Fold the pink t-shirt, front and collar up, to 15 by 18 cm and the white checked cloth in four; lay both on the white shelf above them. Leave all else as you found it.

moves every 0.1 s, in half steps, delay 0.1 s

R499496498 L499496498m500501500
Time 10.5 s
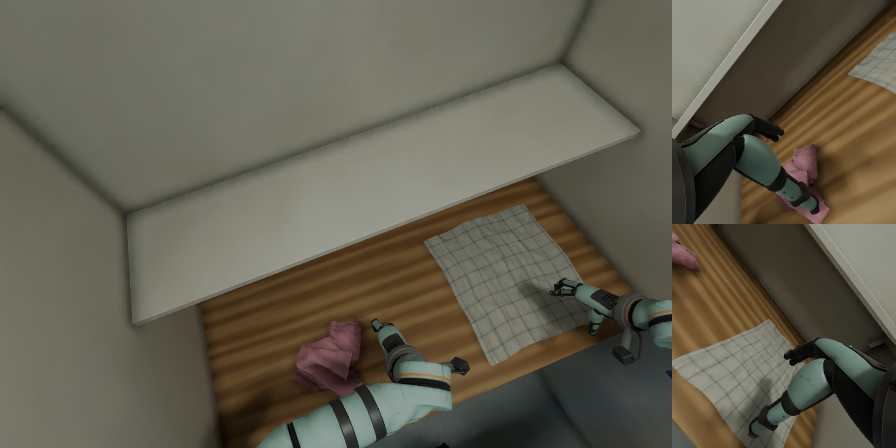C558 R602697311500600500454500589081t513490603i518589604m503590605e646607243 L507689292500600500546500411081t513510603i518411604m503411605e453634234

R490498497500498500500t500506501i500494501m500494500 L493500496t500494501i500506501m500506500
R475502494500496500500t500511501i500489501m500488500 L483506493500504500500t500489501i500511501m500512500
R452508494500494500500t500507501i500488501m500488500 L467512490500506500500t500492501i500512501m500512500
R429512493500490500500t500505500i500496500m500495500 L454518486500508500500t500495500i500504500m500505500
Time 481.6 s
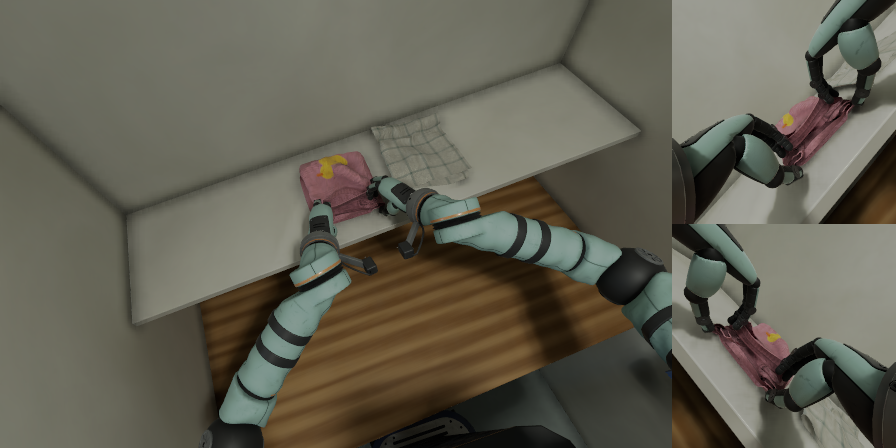C558 R504652355467589531451456575022t513522605i518557605m504557605e600644307 L478652345498590544515544411023t513478605i518443605m503443605e443654250

R510490477500498500500 L508490479500498498500
R510488479 L506488481
R510486483 L506488483498500500500e494494499
R509484487 L504486484
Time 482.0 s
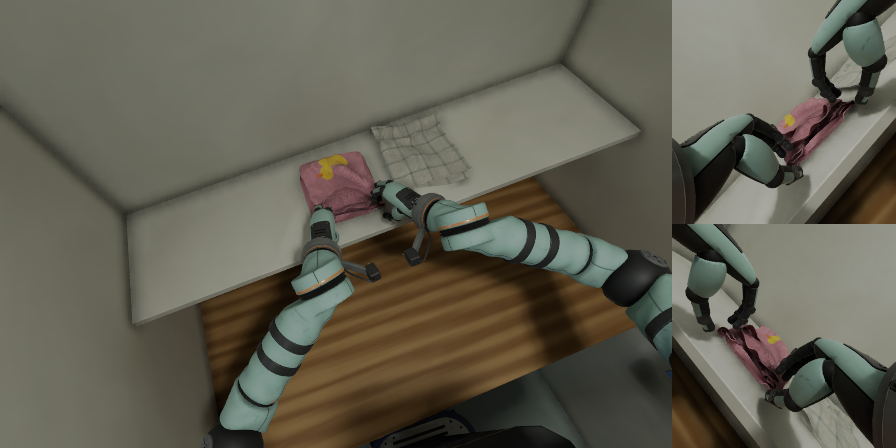C558 R506650351467589530450456575022t513522605i518557605m504557605e602645306 L480650341498590544516543411023t513478605i518443605m503443605e443654249

R507482489 L501482486
R507478489 L501478488
R509476489 L501476488
R509474491 L501474488
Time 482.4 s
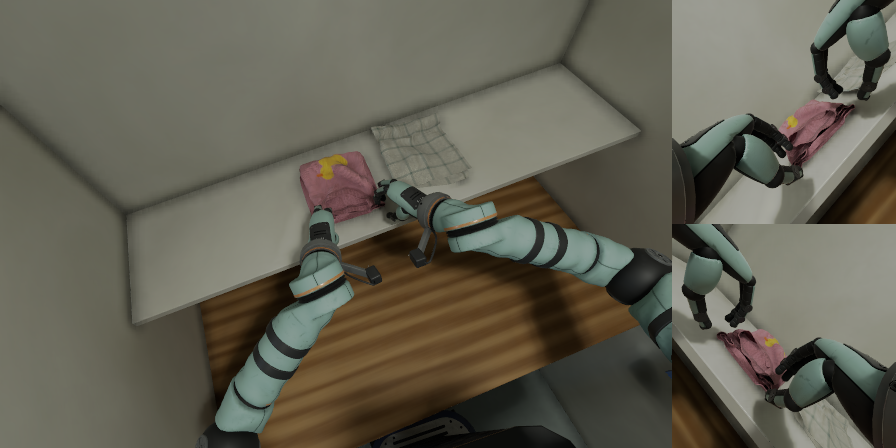C558 R508646349467589531450456575022t513522605i518557605m504557605e603644307 L480647339498590543516543411023t513478605i518443605m503443605e442653249

R507474495 L499472490
R506480497 L499478494
R504486498 L500486496
L500492498
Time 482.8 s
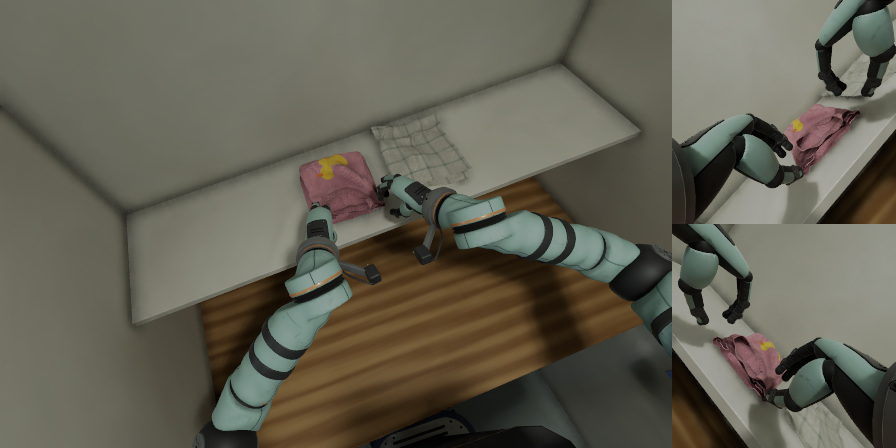C558 R509642349467589530450456575022t513522605i518557605m504557605e603642308 L479643338498590543516543411023t513478605i518443605m503443605e441652250

L500494498
hold
R502496496
L500494498
L496484502
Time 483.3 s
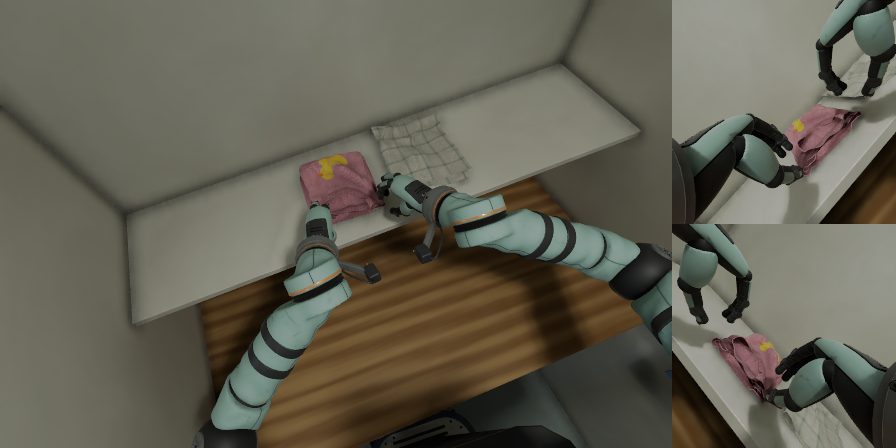C558 R509642349467589530450456575022t513522605i518557605m504557605e604642308 L479642338498590543516543411023t513478605i518443605m503443605e441651250

L489470507
L480450516
L471436525
L467434531
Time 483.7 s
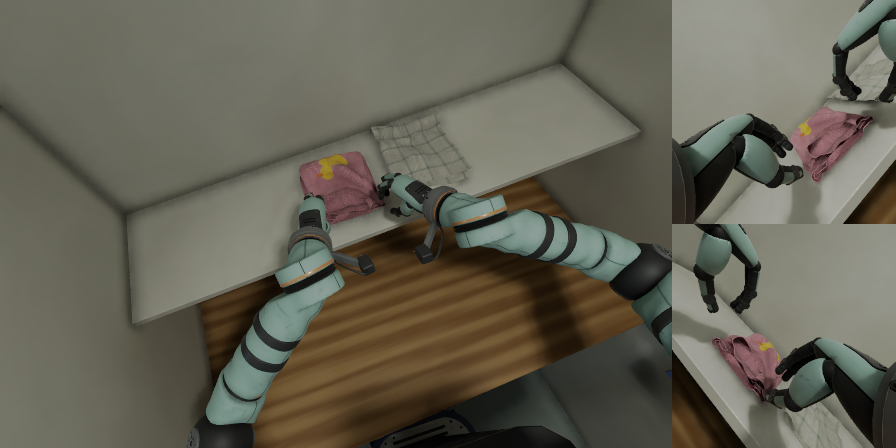C558 R509642349467589530450456575022t513522605i518557605m504557605e604642308 L475634341498590543516543411023t513478605i518443605m503443605e440645254

L468440535
L470446537500502500500
L468450541
L467456545
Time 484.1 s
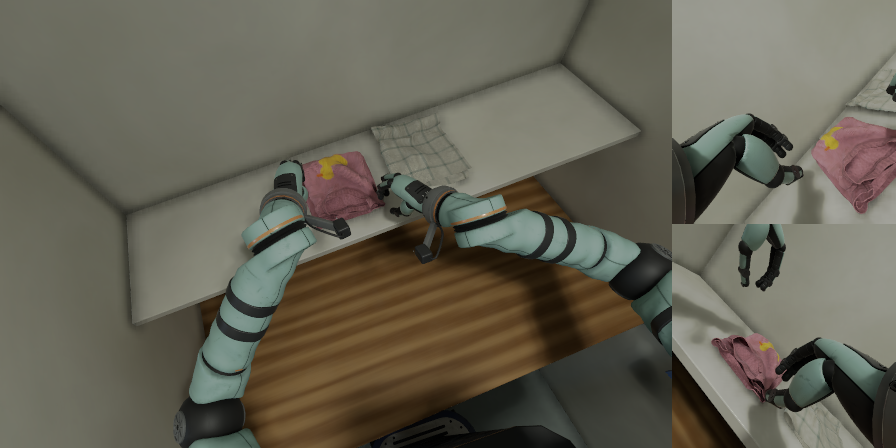C558 R509642349467589530450456575022t513522605i518557605m504557605e604642308 L468622350499590543515542411023t513478605i518443605m503443605e440635260

L469460549
L466462553
L466466557
L466472559
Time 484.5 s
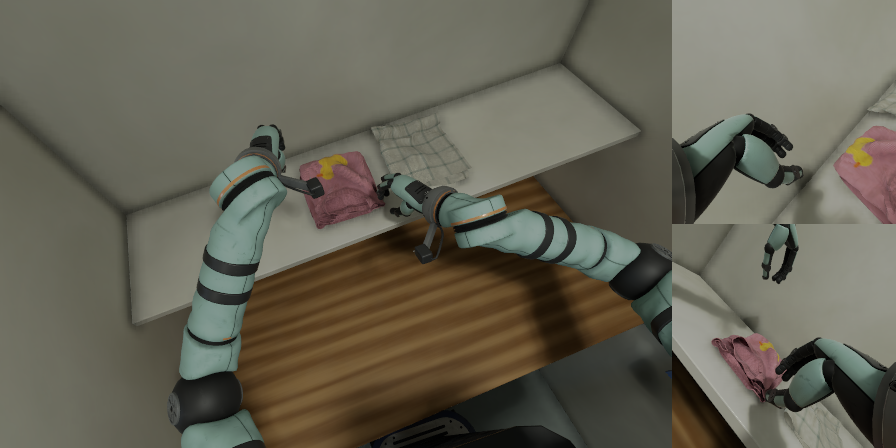C558 R509642349467589530450456575022t513522605i518557605m504557605e604642308 L460614361499591542515542411023t513478605i518443605m503443605e443625266

L468478557
L478484542502498502500
L487490527
L495494512
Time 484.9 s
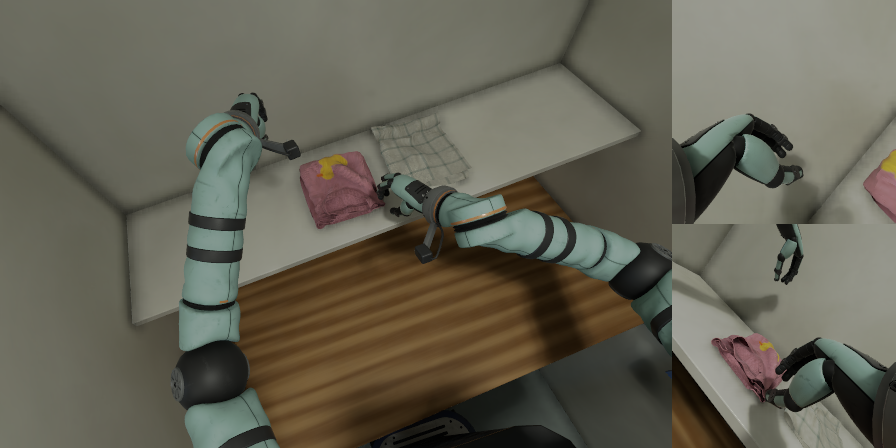C558 R509642349467589530450456575022t513522605i518557605m504557605e604642308 L454610373498591542515542411023t513478605i518443605m503443605e448617271

hold
L500498496
R500496498
Rt500497500i500502500m500502500 L502500496t500502500i500498500m500498500
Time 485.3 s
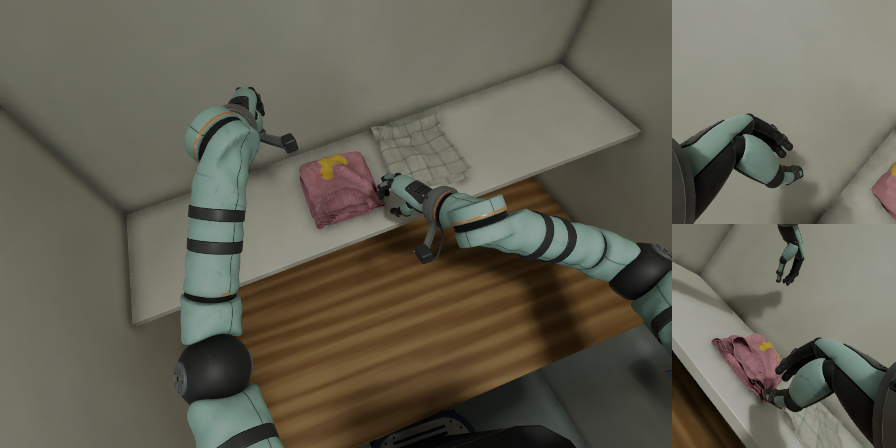C558 R509642349467589530450456575022t513522605i518557605m504557605e604642308 L453610374498590543515543411023t513478605i518443605m503443605e448617271

R500496500498500498500t500493500i500507500m500507500 L507506493498500500500t500507500i500493500m500493500
R498496502494500495500i500506500 L514514485494500499500
R495496506491500493500 L522524478490500499500
R493494509489500493500 L529534473488500497500t500502500
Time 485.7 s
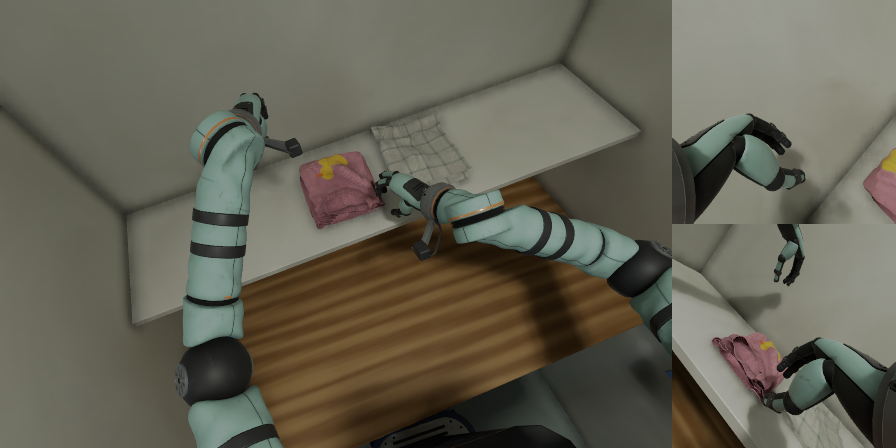C558 R508642350470592527449461576035t512516605i518563605m504563605e602639309 L456614372498592539515539409035t513485605i518437605m503437605e447619270

R491494511489500493500 L531540471486500497500
R491496511489500491500 L531540471486502499500
R491496511489502491500 L531540471486502499500
R491496513489502493500 L531540471484500496500
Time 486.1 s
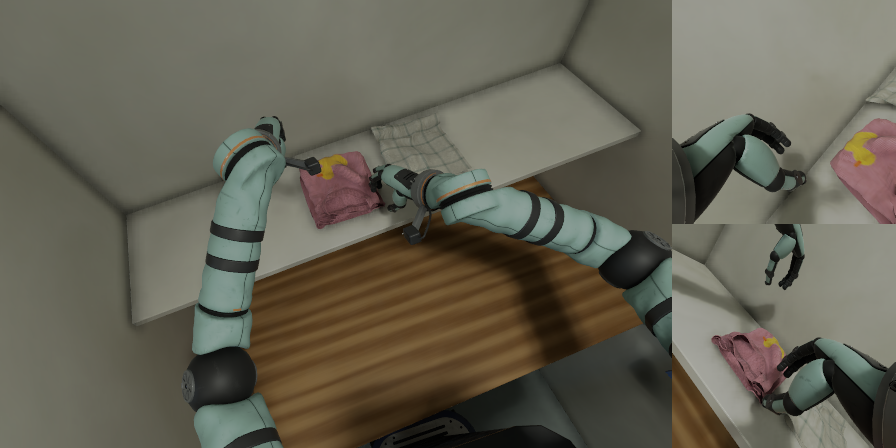C558 R506642353476595518447471580036t512515605i518563605m504564605e597634311 L462623365500596530516529406036t512485605i518436605m503437605e447626269

R491496513487500493500 L531540471484500496500
R491496513487500491500 L531542473484500498500
R491498513487500491500 L529542475484500498500
R491500513487500493500 L529542473484500496500
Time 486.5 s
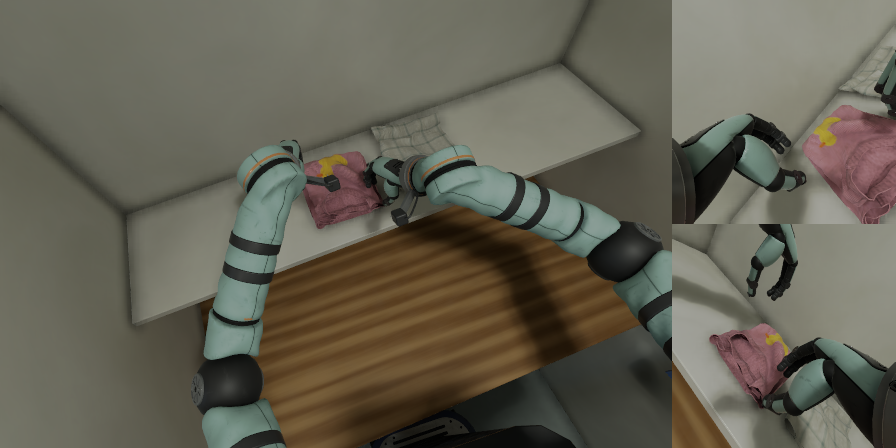C558 R503642356483598506445485582036t512515605i518563605m504564605e590629312 L470635359502599517516516403036t512485605i518436605m503437605e448631268

R488500515489500493500 L529540475484500496500
R489500513491500493500 L529536477484500498500
R493500509493500493500 L520528482488500499500
R498500504494500495500 L513516487
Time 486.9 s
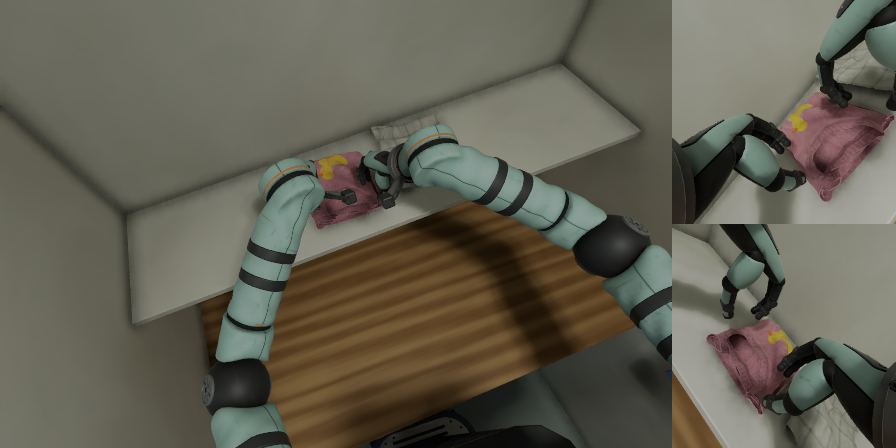C558 R501643359488599500445494583036t512515605i518563605m504564605e584625312 L474642355504600507517507402036t512485605i518436605m503437605e450634268

R500498500 L509506493498502500500
L504500496498500500500
hold
hold
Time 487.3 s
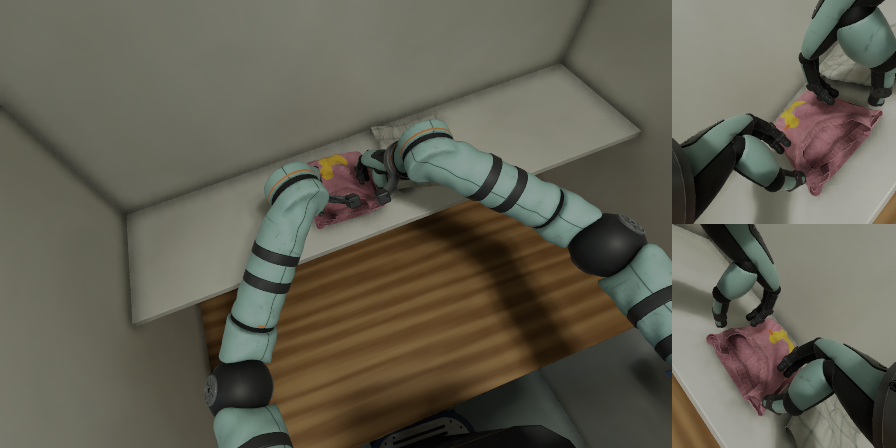C558 R501643359489599499445495583036t512515605i518563605m504564605e583624312 L475644354504600506517505402036t512485605i518436605m503437605e450635268

hold
R502502498498500500500 L500498498498502500500
R500506496496498500500 L502502498496502498500
R499512494494498499500 L504508498494502497500
R499516494494498499500 L504514498494504497500
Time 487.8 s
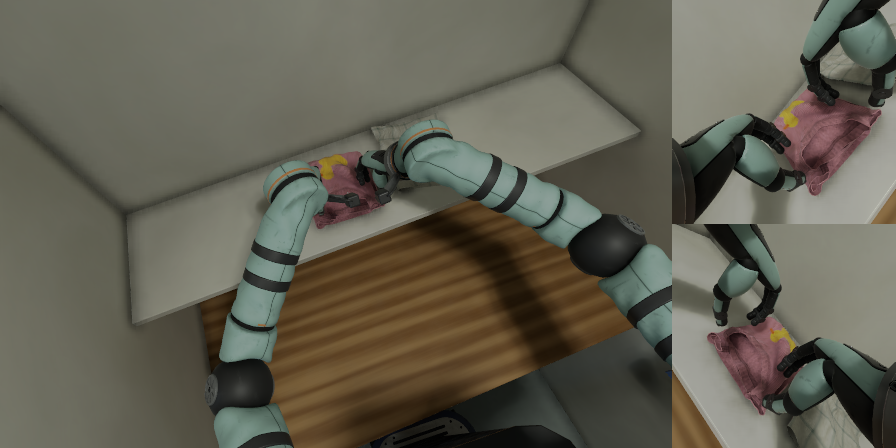C558 R501645359490599496444498583036t512515605i518563605m504564605e583625311 L475645354506600503515502401036t512485605i518436605m503437605e451635268

R499518492492496497500 L504514498492504497500
R499518492492496497500 L504514498492502497500
R499516494492496497500 L504514498492504497500
R499516494492496499500 L504512498492504497500
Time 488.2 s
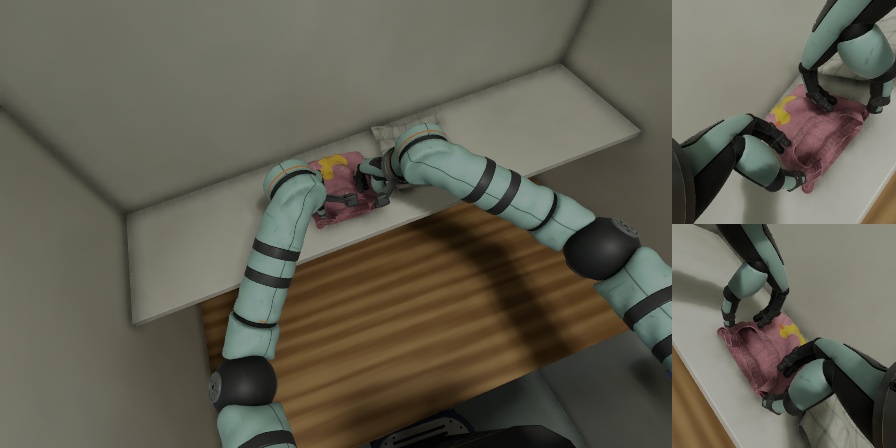C558 R500650358492599489442504581036t512515605i518563605m504564605e581626311 L476649354508600497512496401036t512485605i518436605m503437605e452635269

R499512494494498499500 L504508498496502498500
R501506494 L504504496498502498500
L502500496
R502498496500500500500
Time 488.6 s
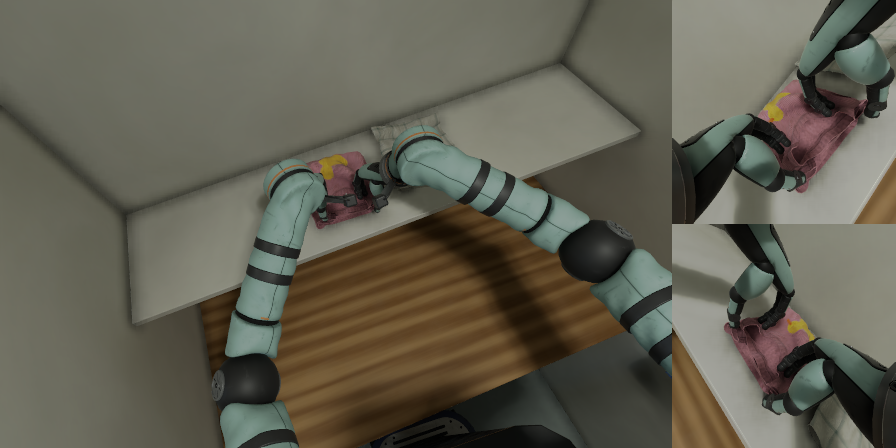C558 R500652357492599486441506580036t512515605i518563605m504564605e581627310 L476651354509599494511493401036t512485605i518436605m503437605e453635269

hold
hold
R502496498t500504500i500497500m500497500 Lt500496500i500503500m500503500
Rt500507500i500495500m500495500 Lt500494500i500506500m500505500
Ri500495500 Lt500494500m500505500
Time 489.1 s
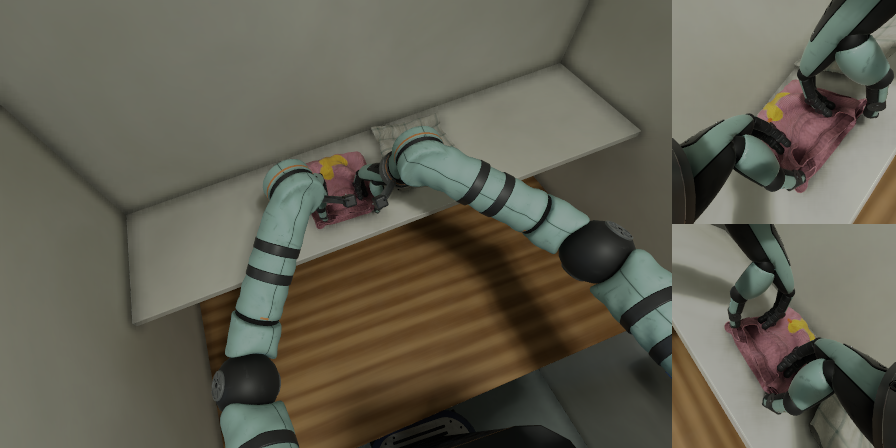C558 R500652357492599486441507580030t513518605i518561605m504561605e580627310 L476651354509599494511493401031t513482605i518439606m503439605e453635269

Rt500505500i500495500m500495500 Lt500495500i500506500m500505500
Rt500505500i500495500m500495500 Lt500495500i500506500m500505500
Ri500495500m500495500 Lt500495500i500506500m500505500
Rt500504500i500495500m500495500 Lt500495500i500506500m500505500
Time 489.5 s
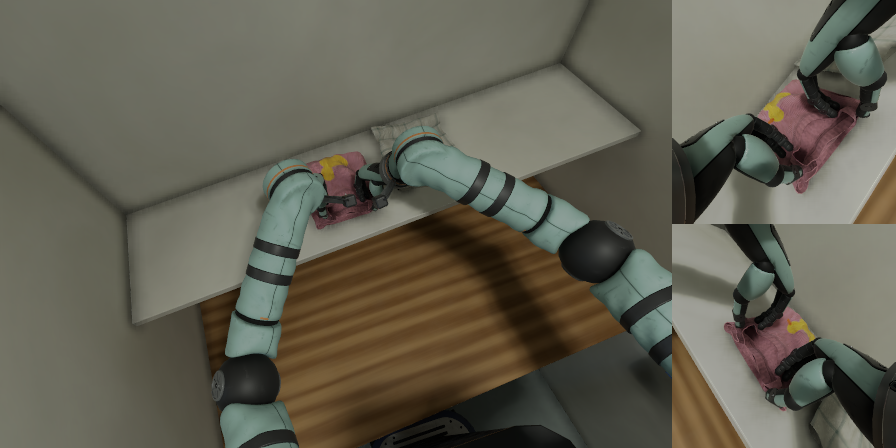C558 R500652357492599486441507580018t513525605i518555605m504555605e580627310 L476651354509599494511493401018t513476605i518446606m503445605e453635269

Rt500505500i500495500m500495500 Lt500495500i500506500m500505500
Rt500505500i500495500m500495500 Lt500495500i500506500m500506500
Rt500505500i500495500m500495500 Lt500495500i500506500m500506500
Rt500505500i500494500m500495500 Lt500495500i500507500m500506500
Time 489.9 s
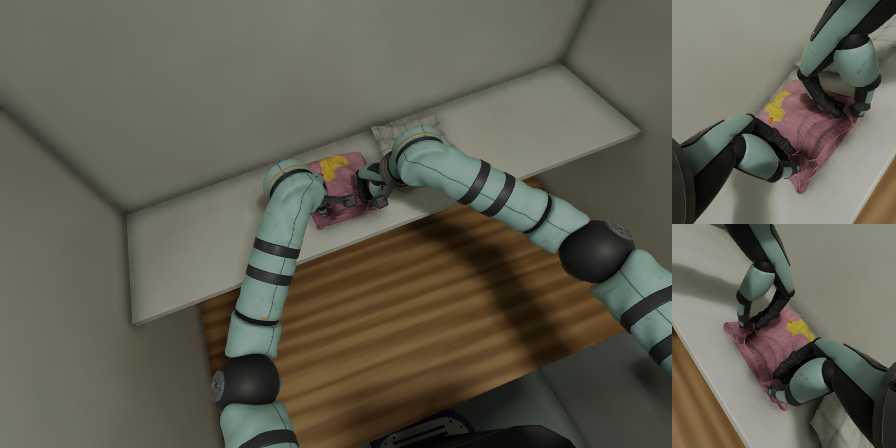C558 R500652357492599486441507580007t513530605i518549606m504550605e580627310 L476651354509599494511493401006t513470605i518453606m503452606e453635269

Rt500505500i500494500m500495500 Lt500494500i500507499m500506500
Rt500506500i500494500m500494500 Lt500494499i499507498m500506499
Rt500506500i500493499m500494500 Lt500493499i499506498m500506499
Rt500508499i500493498m500494499 Li499504498m500503499
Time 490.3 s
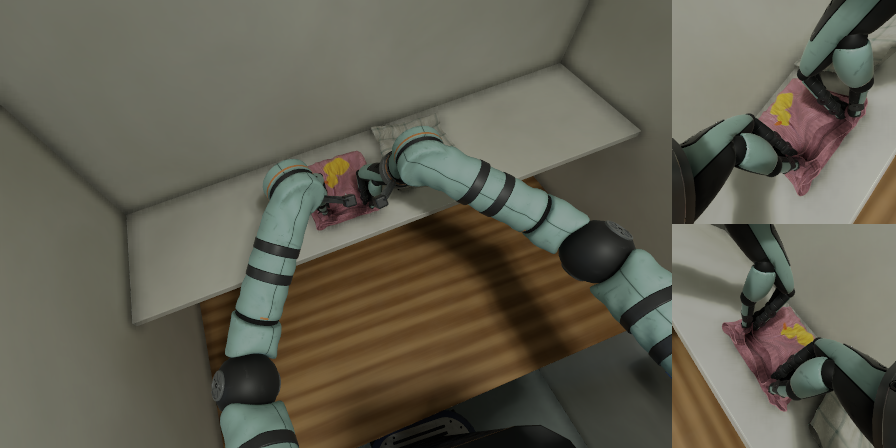C558 R500652357492599486441507580000t513532606i518545606m504545607e580627310 L476651354509599494511493401000t513468606i518457606m503458606e453635269

Rt500506498i499496498m500496498 Lt501486496i499509497m500503498
Rt501518494i498488495m500493496 Lt502476490i498516493m501507496
Rt503529489i497482492m500490495 Lt504470485i497521490m501510495
Rt504536484i497479489m501488493 Lt503470485m501509495
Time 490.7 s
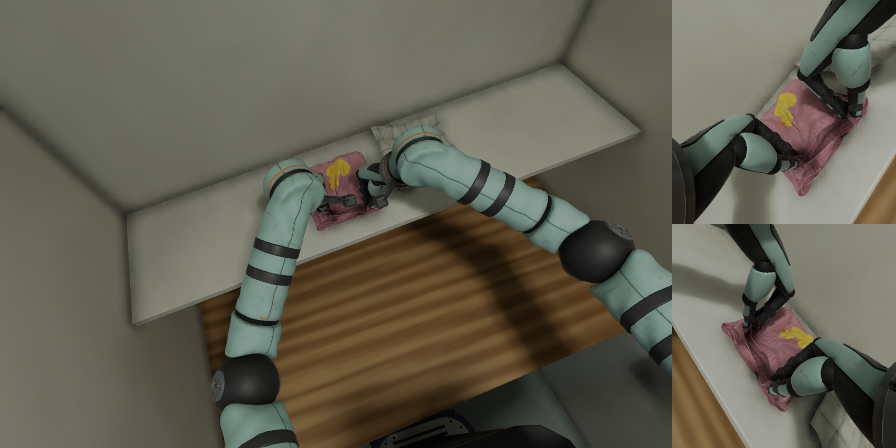C558 R500652357492599486441507580000t512532606i518541605m503543606e580627310 L476651354509599494511493401000t513466605i518457606m504460605e453635269

Li497521489
L502498496
R502498496i497479489m503488494 L502498496498498500500
L502498498
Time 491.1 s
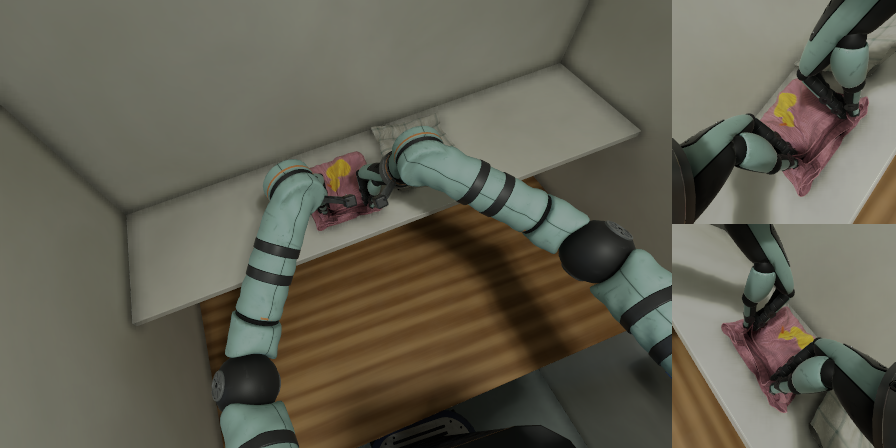C558 R500652357492599486441506580000t512533606i518542606m502543606e581627310 L476651354510599494512493401000t513466605i519457606m505463603e453635269

R502498498 L502498498
R502498498498498498500
L500498496
R500498496500500500500 L500498496
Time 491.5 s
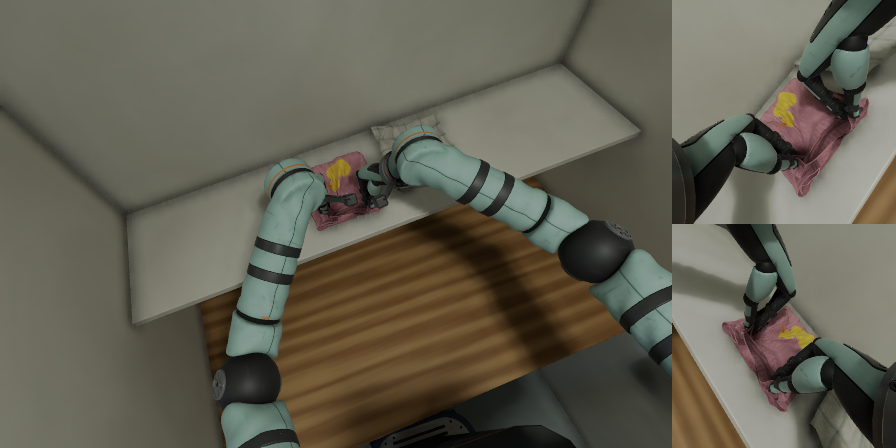C558 R500653357493599485440508580000t513533606i518542605m506543607e580626310 L477651354510599494512492401000t513466605i519457606m505463603e453635269

hold
L502498498
hold
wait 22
R505496494502500502500 L503496490504500500500
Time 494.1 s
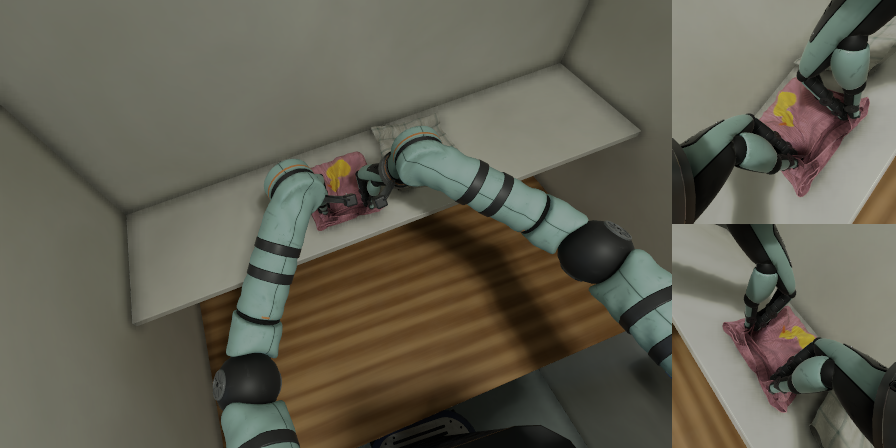C558 R500653357493599486440507580000t513533606i518542605m506543607e580627310 L477652354510599494512492401000t513466605i519457606m505463603e453635269

R507494493504500502500 L503496486506500501500
R507496493504500502500 L505496486
R505496492504500502500 L505498488504500500500
L503498492
